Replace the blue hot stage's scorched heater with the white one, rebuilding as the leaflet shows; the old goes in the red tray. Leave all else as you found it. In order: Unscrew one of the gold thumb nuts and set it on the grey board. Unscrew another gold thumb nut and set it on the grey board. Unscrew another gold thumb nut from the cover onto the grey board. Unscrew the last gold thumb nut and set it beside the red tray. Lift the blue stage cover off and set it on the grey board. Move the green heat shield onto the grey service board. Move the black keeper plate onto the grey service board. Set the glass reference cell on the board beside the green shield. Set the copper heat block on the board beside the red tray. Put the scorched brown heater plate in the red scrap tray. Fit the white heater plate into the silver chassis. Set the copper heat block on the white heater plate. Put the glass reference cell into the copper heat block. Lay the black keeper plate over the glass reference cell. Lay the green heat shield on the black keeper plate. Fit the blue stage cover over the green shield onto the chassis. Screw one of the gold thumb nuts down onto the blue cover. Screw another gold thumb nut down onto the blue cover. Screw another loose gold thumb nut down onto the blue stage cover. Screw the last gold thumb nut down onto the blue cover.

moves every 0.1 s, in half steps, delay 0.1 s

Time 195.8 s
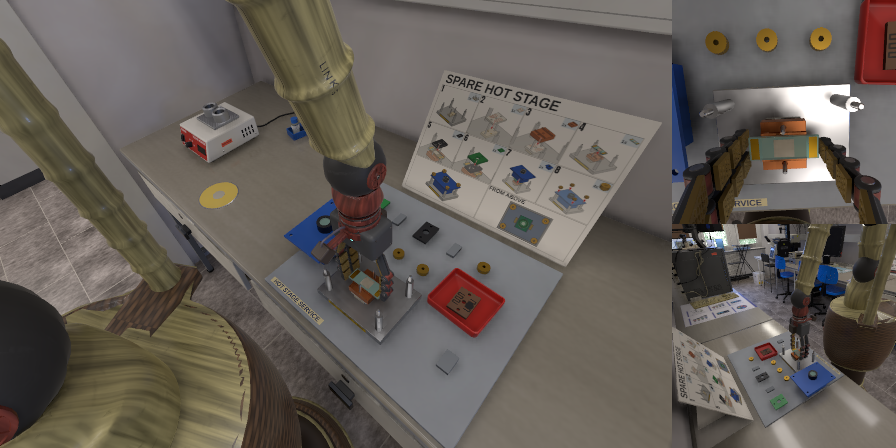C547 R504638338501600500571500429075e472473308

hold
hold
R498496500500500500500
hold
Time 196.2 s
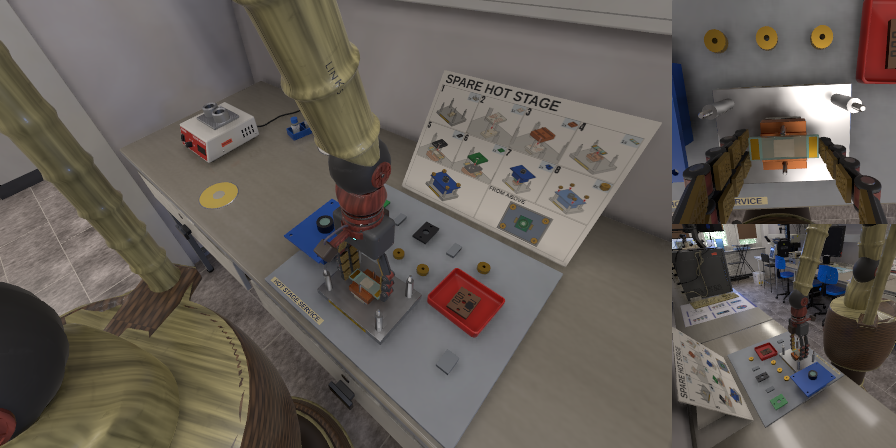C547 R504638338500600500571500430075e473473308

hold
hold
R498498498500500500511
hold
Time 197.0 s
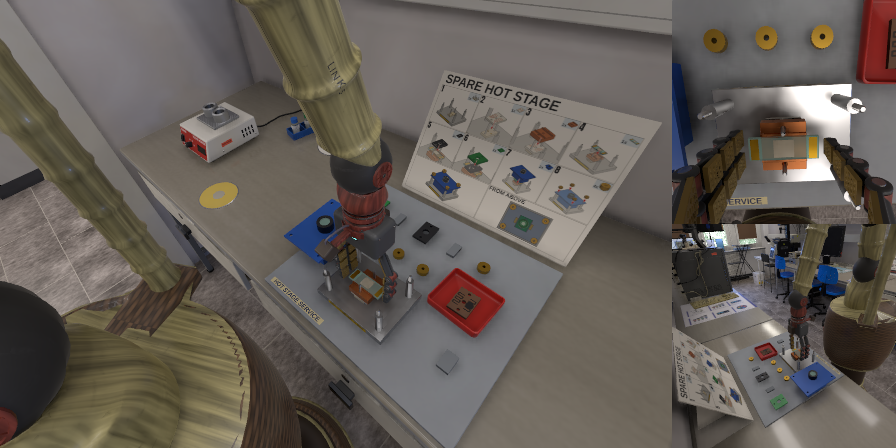C547 R504638338499600500571500430087e473473308

R498488498
R498468500
R500448502500500498500
R505438506
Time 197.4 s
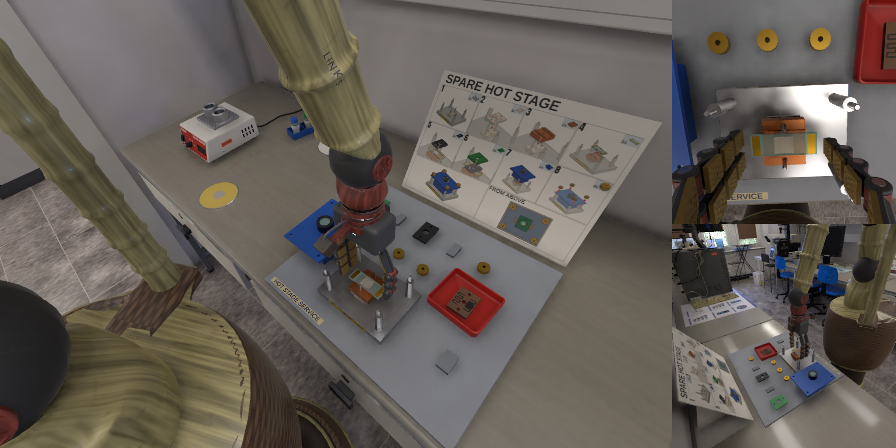C547 R504634338500600500571500430087e471471307

R513442513
R526456526
R539474541
R551488557
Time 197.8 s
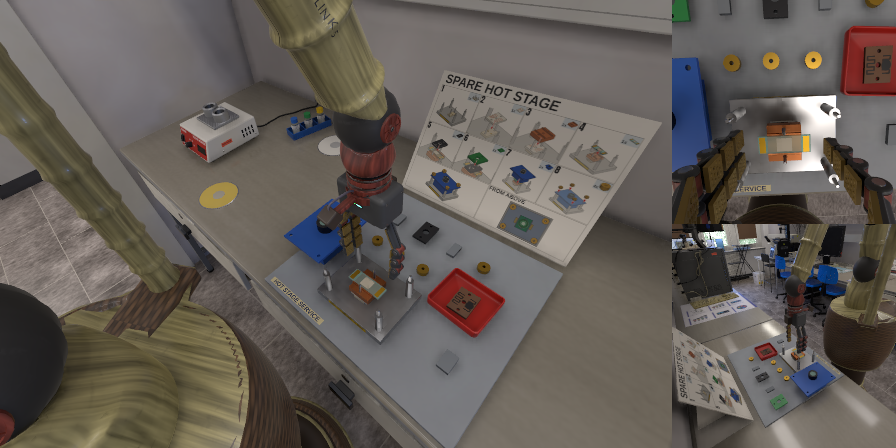C547 R508623343500600500571500430087e467466303

R561494565
R566496570
R568496570
R568498572
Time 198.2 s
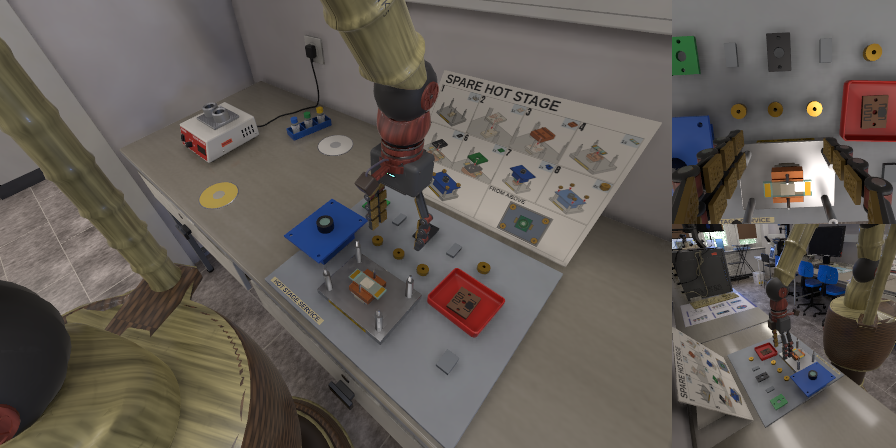C547 R522623358500600499571500430087e474471311

R565506568
R555520559
R544536546
R531552533
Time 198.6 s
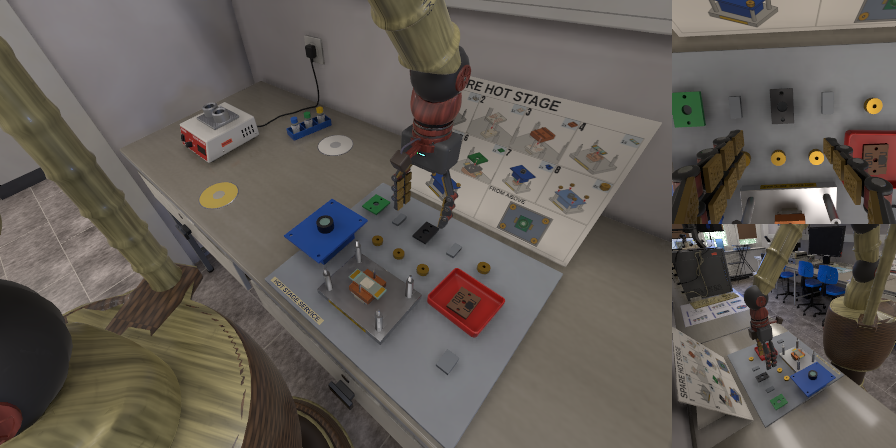C547 R536626372499600499571500430087e483480320

R518560522
R507556511
R500542502
R496520498
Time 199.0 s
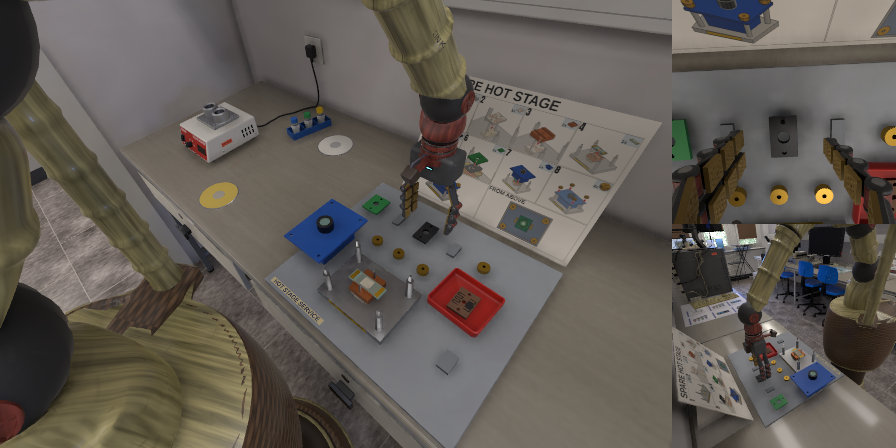C547 R540639377500600499571500430087e490490327

hold
hold
hold
R498508498500500500460
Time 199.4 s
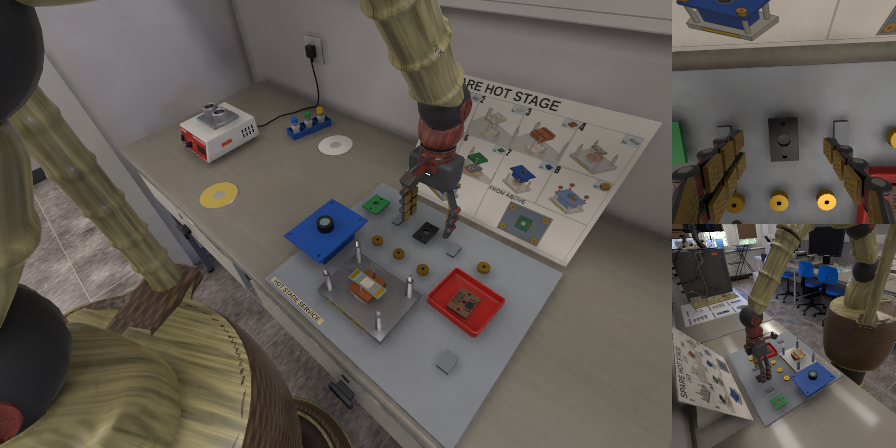C547 R540640377500600500571500430087e490492327

R498518498
R498522498
R498516500
hold
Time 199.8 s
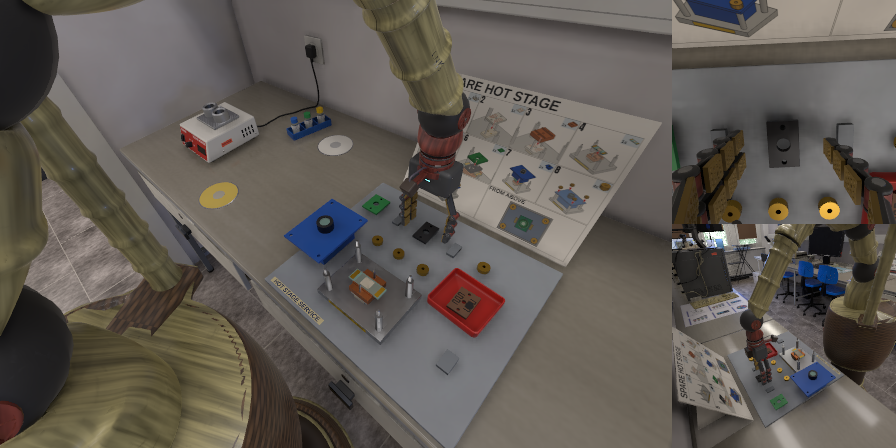C547 R540645377500600499571500430085e492495328

hold
R498496498
hold
hold
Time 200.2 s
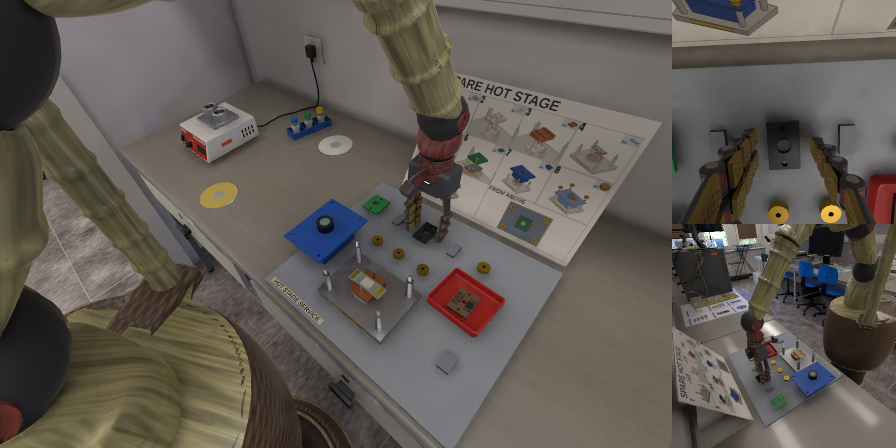C547 R540645376500600500571500430054e492495329

R498496500
hold
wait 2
R498496498502500500484
hold
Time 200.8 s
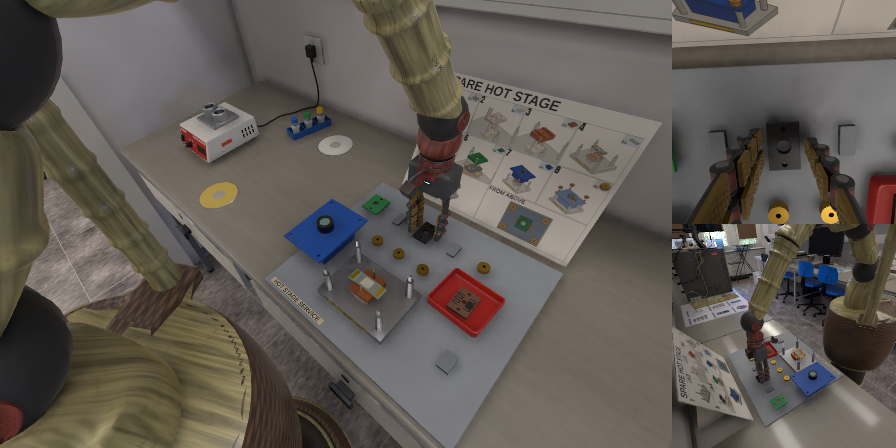C547 R540645377500600500571500430047e492495329

hold
hold
hold
hold
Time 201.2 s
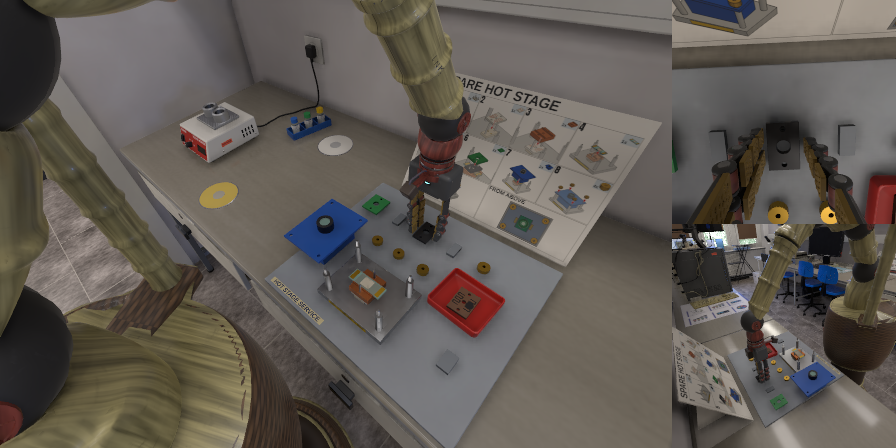C547 R540645376500600500571500430041e492495328

hold
hold
R496488500
R496472500
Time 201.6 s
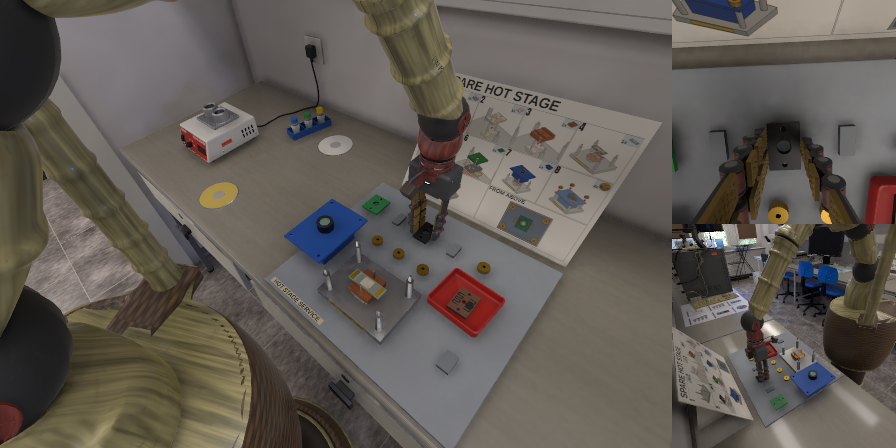C547 R540645376500600500571500430035e492495328

R494450496
R489432487
R478428476
R465438465
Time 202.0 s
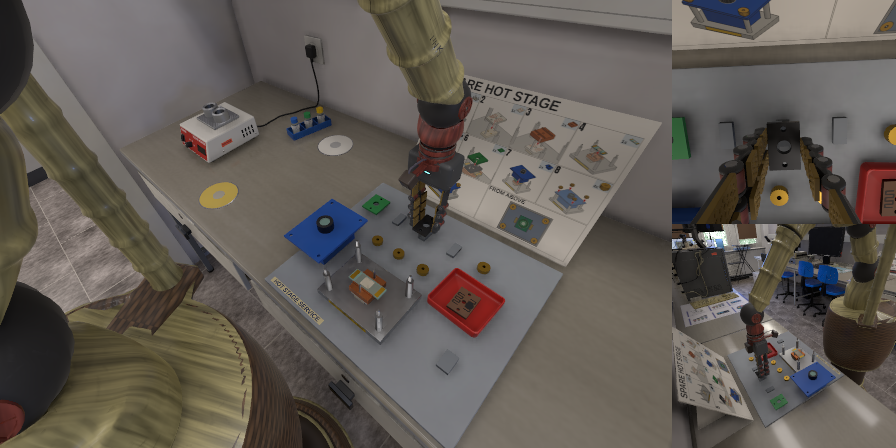C547 R539637376500600501571500430035e489489325

R452456452498500500500
R439474437
R428486428
R424494421
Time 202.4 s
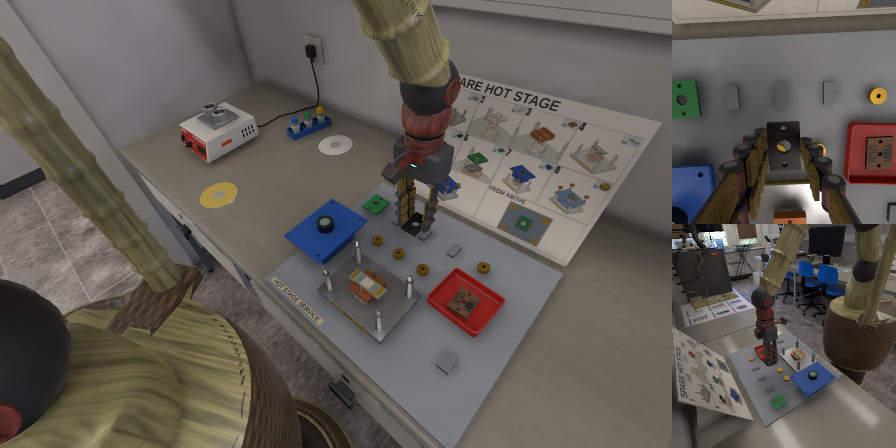C547 R529627365501600500571500430035e480477317

R424496419
R424498421
R432496430
R443498441
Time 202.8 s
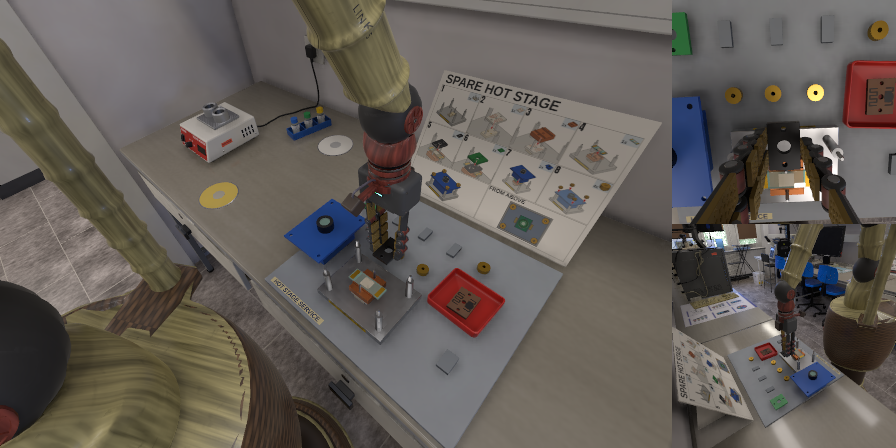C547 R514627348501600501571500430035e471470308

R459502458
R476512476
R489512489
R494506496
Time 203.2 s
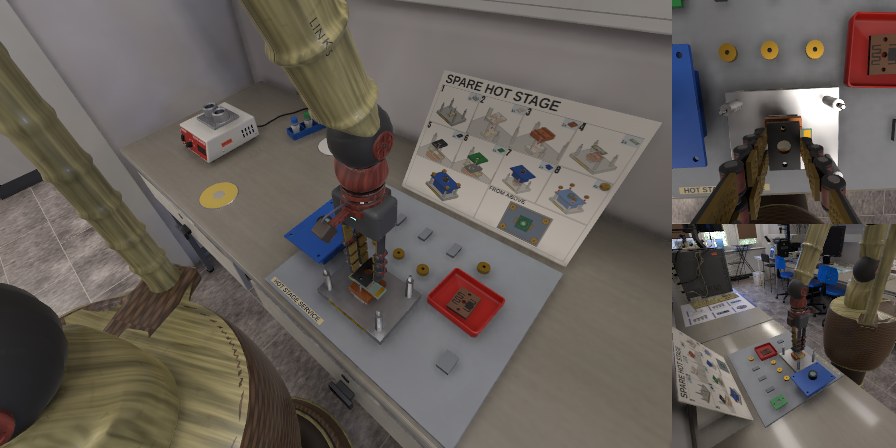C547 R505628339501600500571500430035e468467304

hold
hold
hold
R498498500
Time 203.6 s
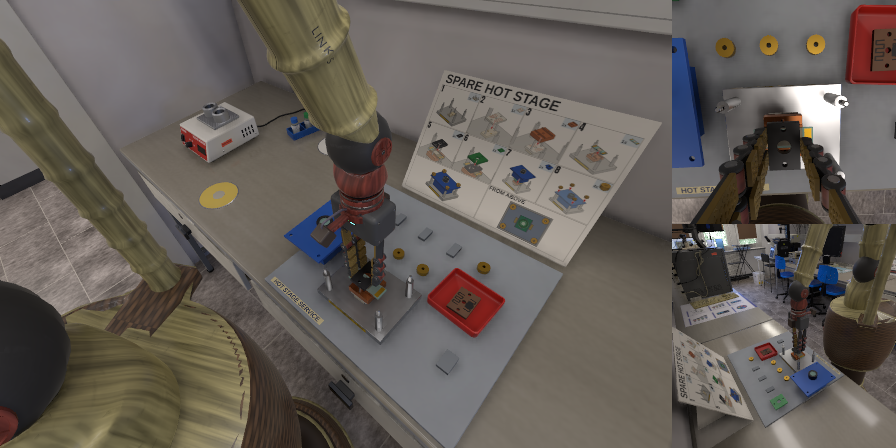C547 R504629338500600500571500430035e468468304

R500504500
R500508500
R498508500
R496508498
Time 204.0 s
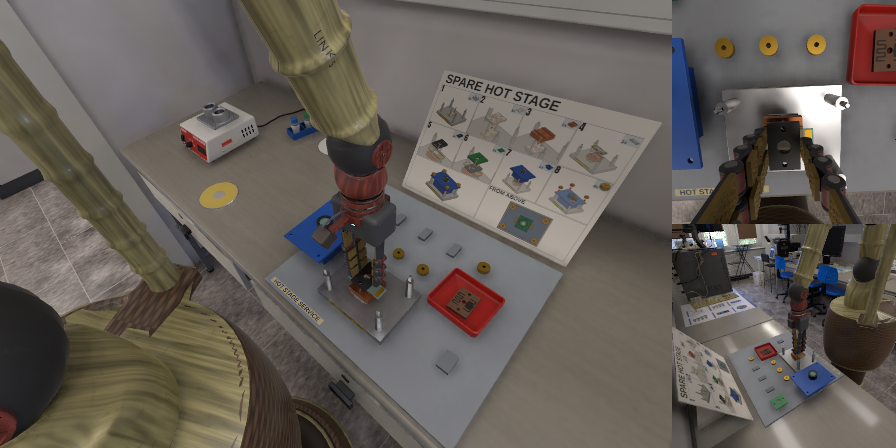C547 R504630339500600500571500430035e469469305

R498508498
R498508498
R498508500
R498508500
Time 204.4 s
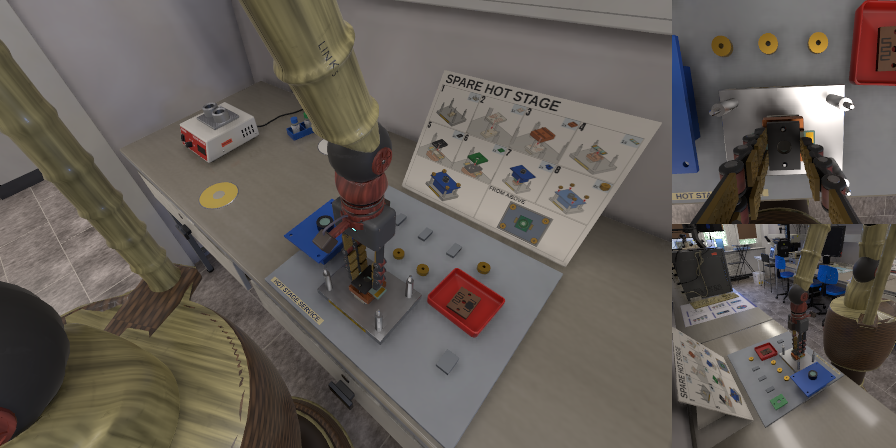C547 R504633338500600500571500430035e470470306

R498508498
R498504498
hold
R498496500
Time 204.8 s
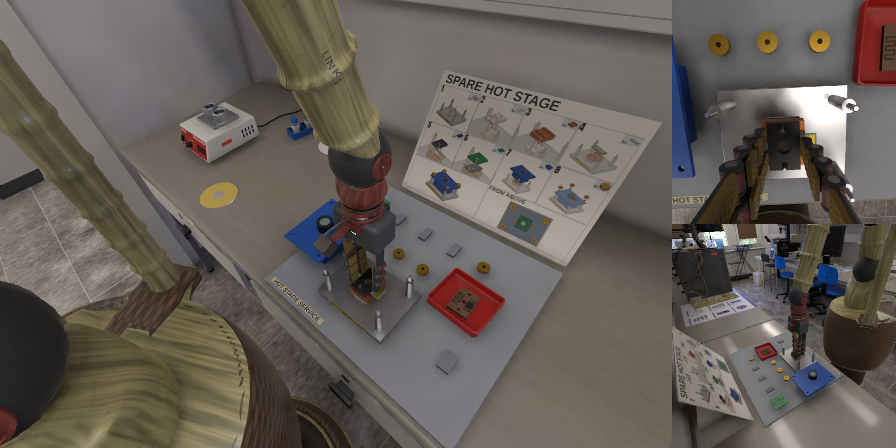C547 R504635338500600500571500430035e471471307

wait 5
R498496498500500500523
hold
hold
hold
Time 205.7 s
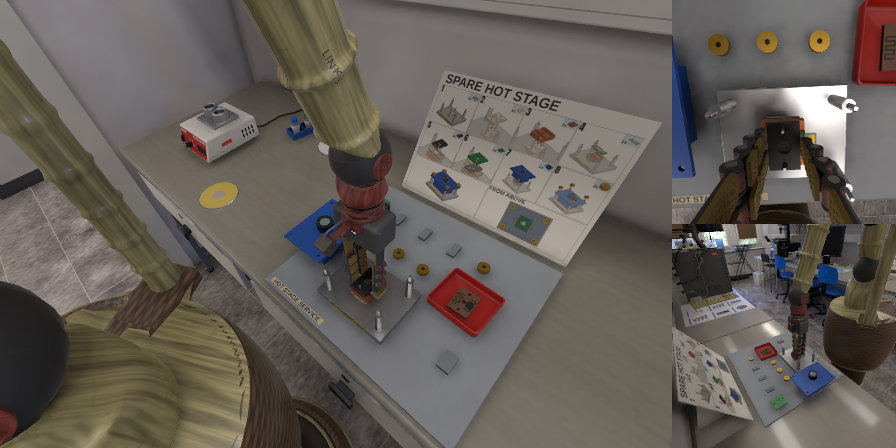C547 R504635338500600500571500430035e471471307

hold
hold
hold
hold
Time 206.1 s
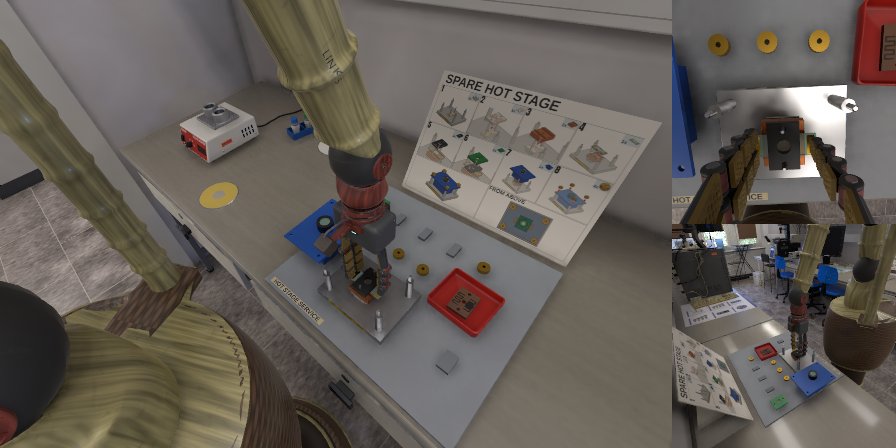C547 R504635338500600500571500430058e471471307

R498484500
R498460502
R499444512
R500446524
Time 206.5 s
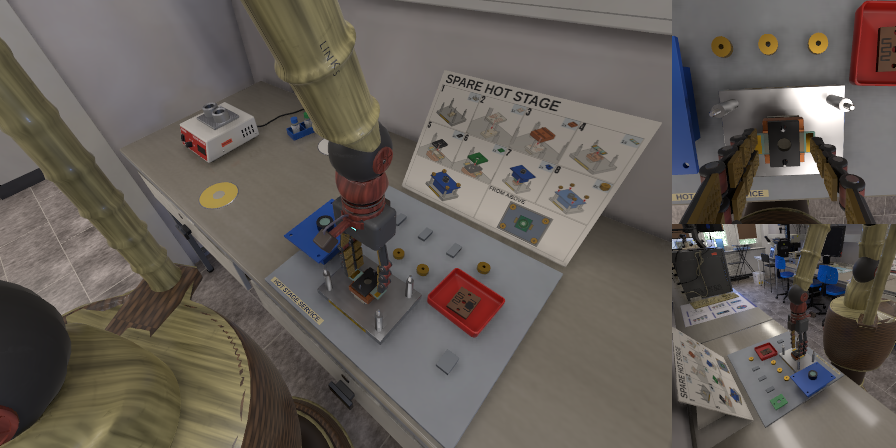C547 R504631339500600500571500430058e469469305

R504460547
R510476569
R515488590
R514496601
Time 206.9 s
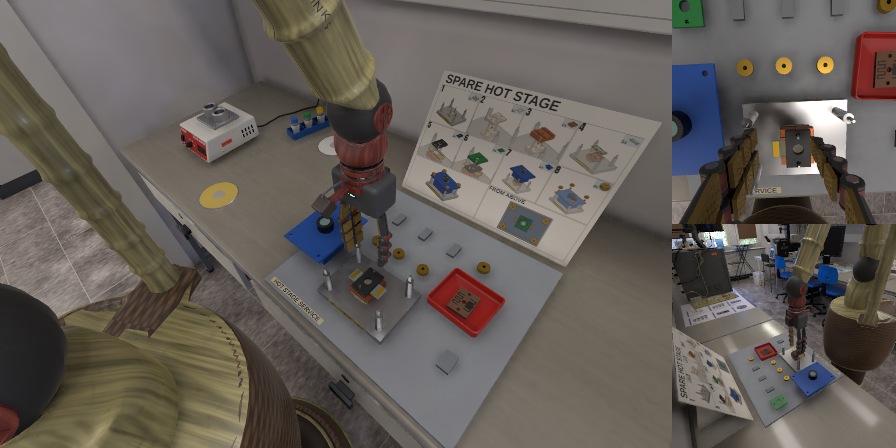C547 R506623349500600500571499430058e466466306

R513496607
R513496607
R515496608
R515498608
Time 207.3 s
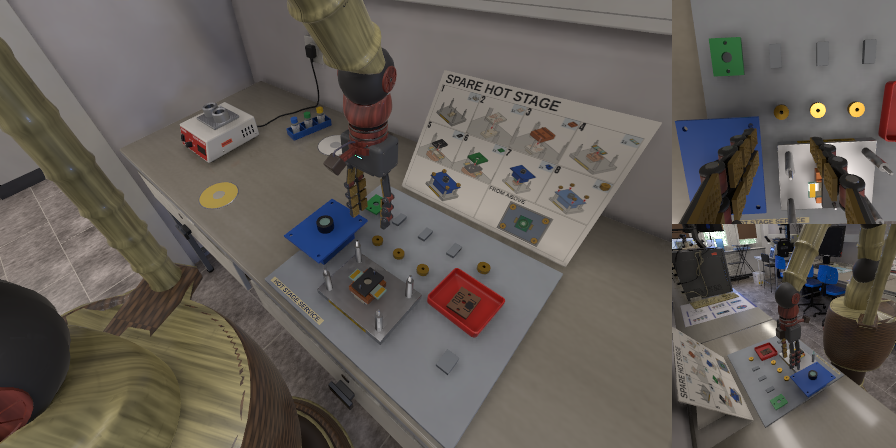C547 R509622372500600499571499430058e469472319

R513506603
R512520591
R510538573
R506556551
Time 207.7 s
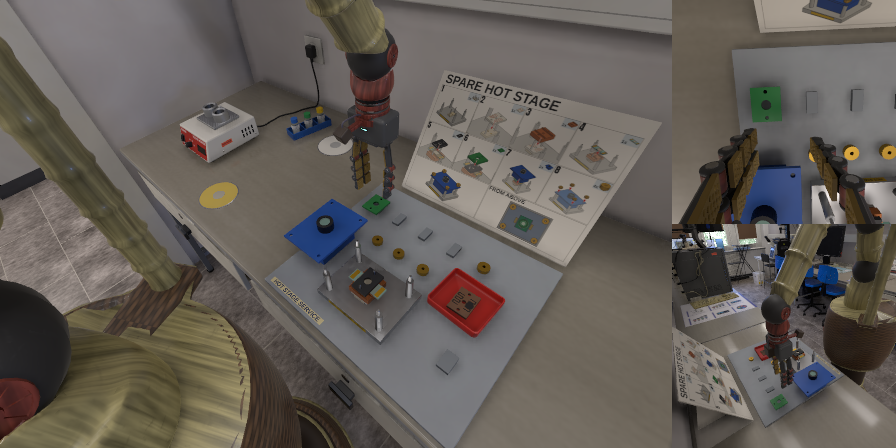C547 R512625395500600499571499430058e472482332

R501562530
R501558514
R500542502
R498518498
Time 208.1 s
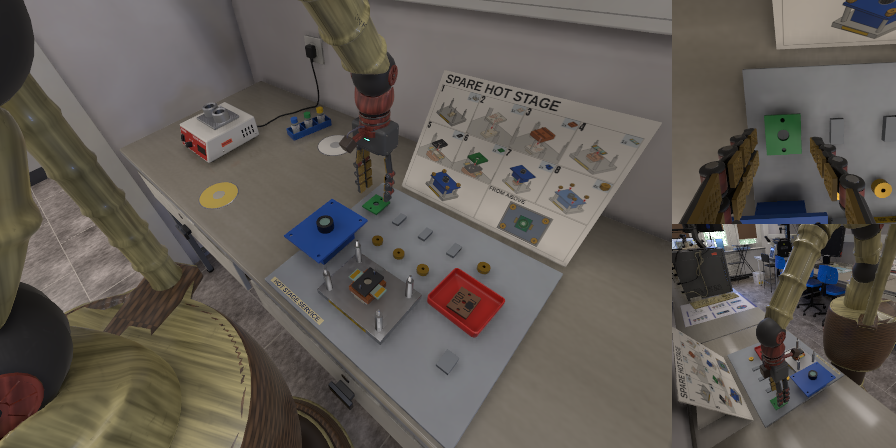C547 R513638403500600499571499430058e475493341

hold
hold
hold
R498510498
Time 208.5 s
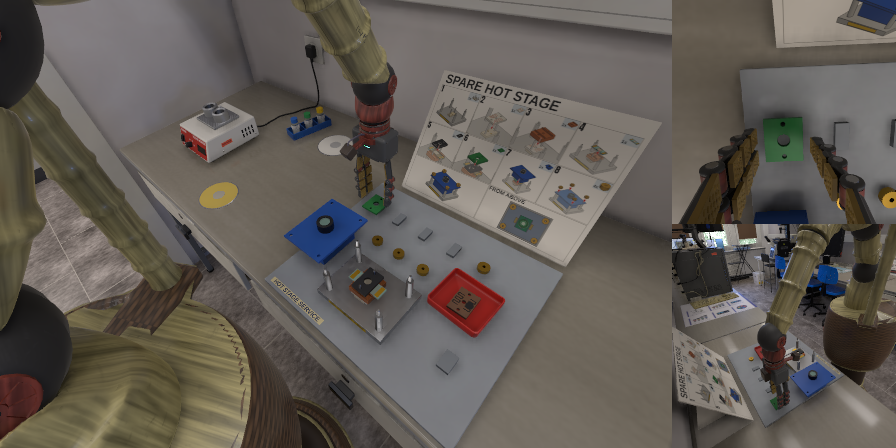C547 R513641403500600500571500430058e476494342

R498520498
R498524498500498500500
R498520500
R496512498
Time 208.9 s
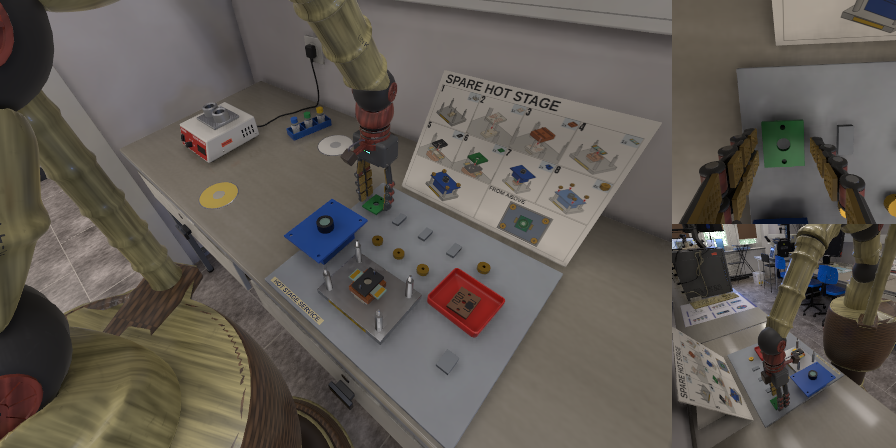C547 R514645403500600500571500430058e477497343

hold
hold
hold
R498496498500500500484
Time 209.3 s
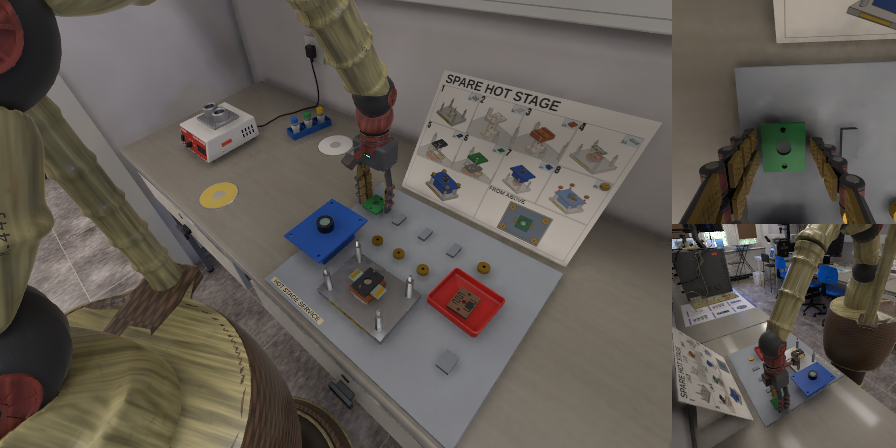C547 R513646403500600500572500430058e477498344

hold
hold
hold
hold
hold
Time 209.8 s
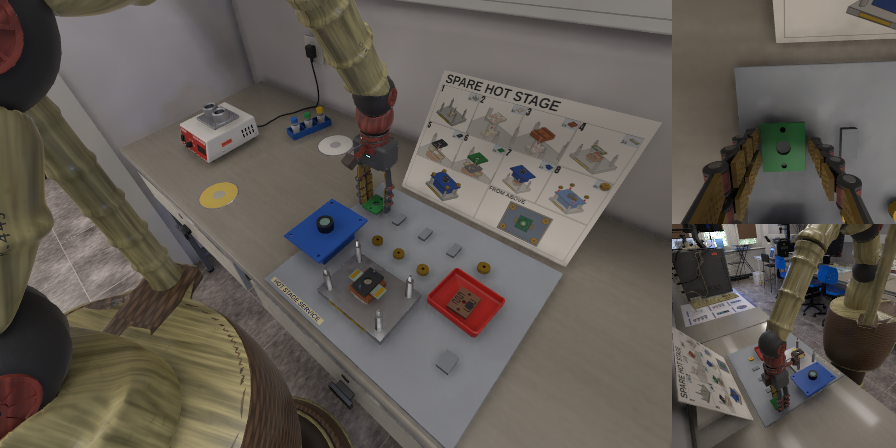C547 R513646403500600500572500430051e477498344

hold
hold
R498494500
R498482500
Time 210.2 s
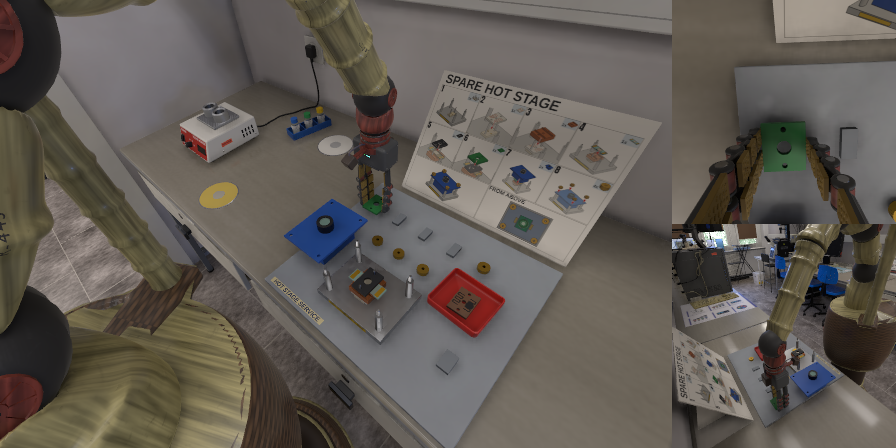C547 R513646403500600500572500430047e477498343

R498464498
R497442494
R495428488
R494422475
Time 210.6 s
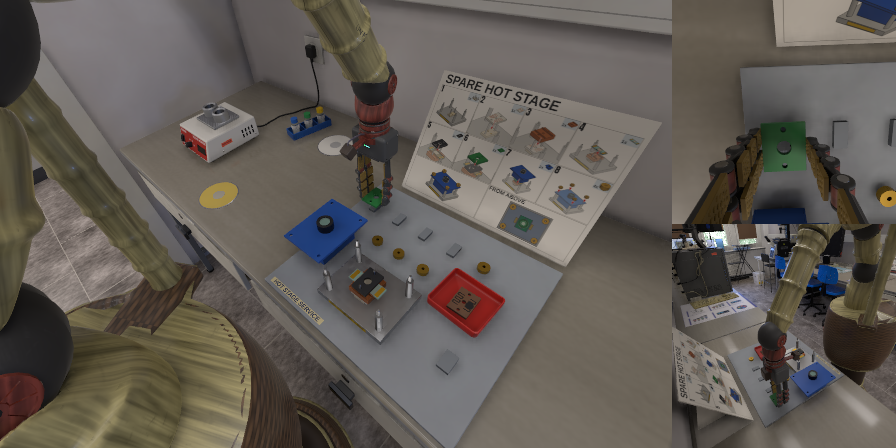C547 R513638403500600500572500430047e476493341

R492426457
R489440439
R486458423
R484478408
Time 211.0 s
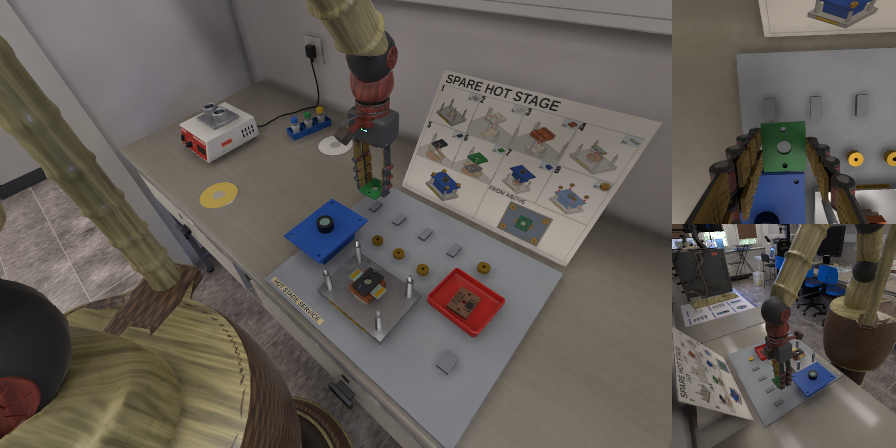C547 R512624392500600500572500430047e472481331

R484488400
R483496396
R483496396
R481498394498502500500
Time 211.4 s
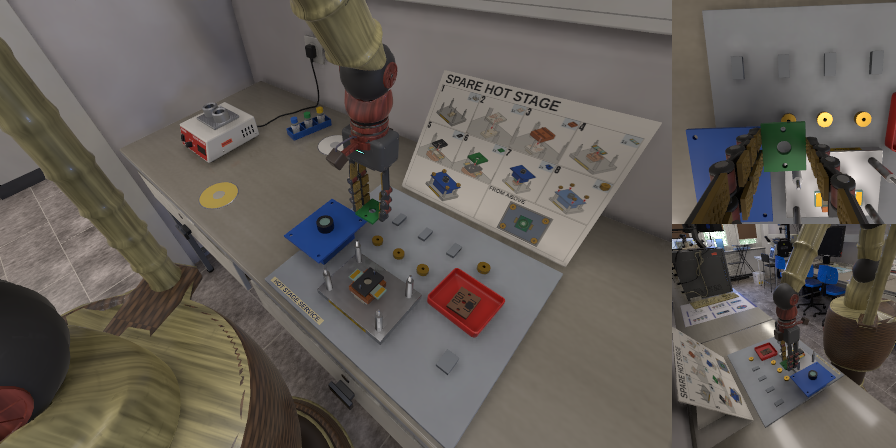C547 R509622370500600500572500430047e469472319

R481496396
R482498400
R486498408
R488508427
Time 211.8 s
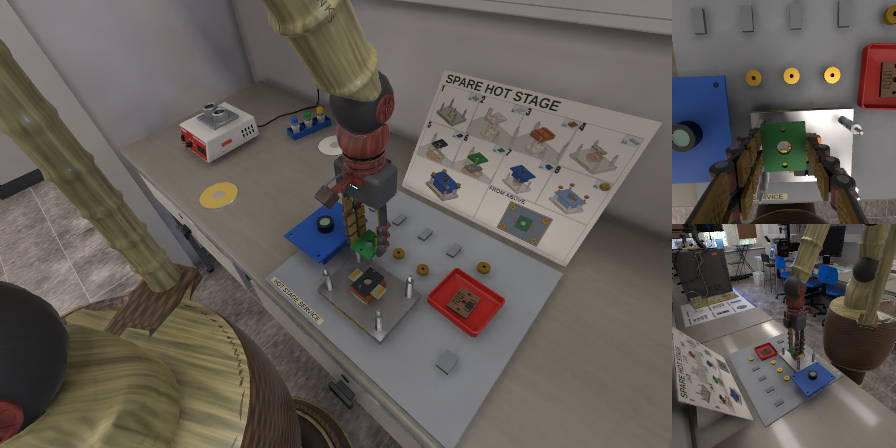C547 R506622348500600501571500430047e466467307

R490520449
R494530471
R495534486
R496522496
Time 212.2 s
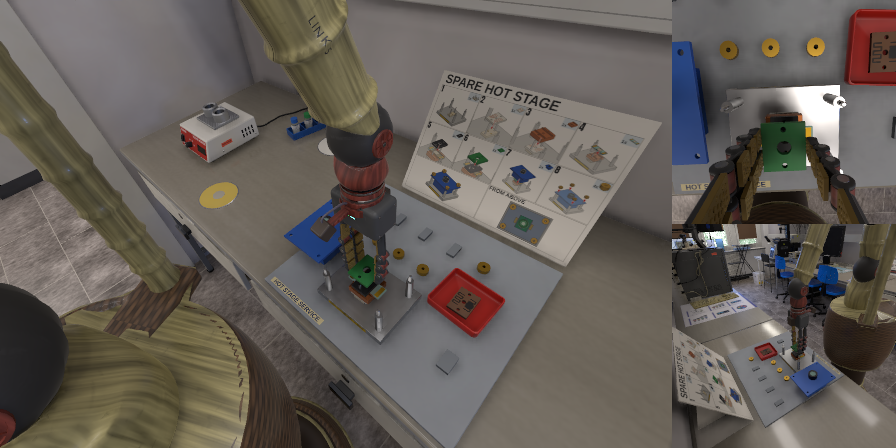C547 R504628339500600500571500430047e467467303

hold
hold
hold
R498498498
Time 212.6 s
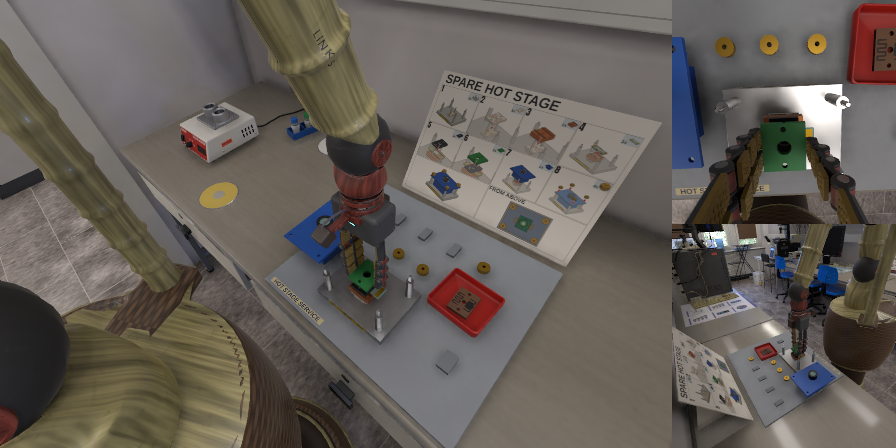C547 R504630338500600500571500430047e468468304

R500502498
R498506498
R498506498
R496506500
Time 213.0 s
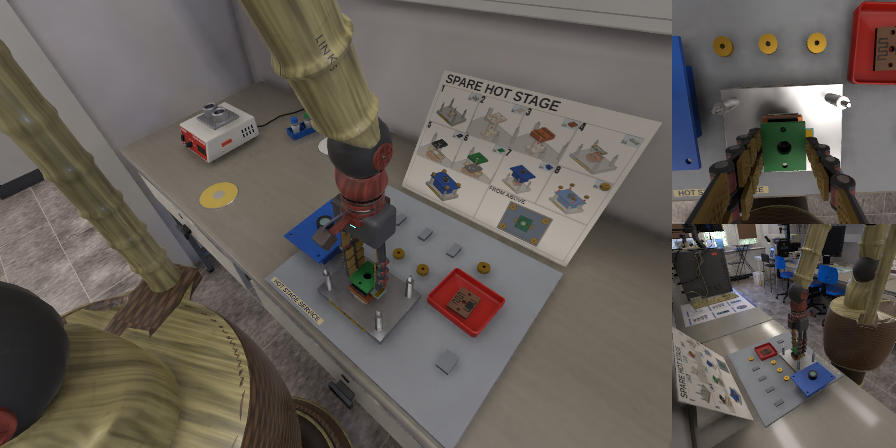C547 R504631338500600500571500430047e469469305

R498506500
R498506500
R498506498
R498506498
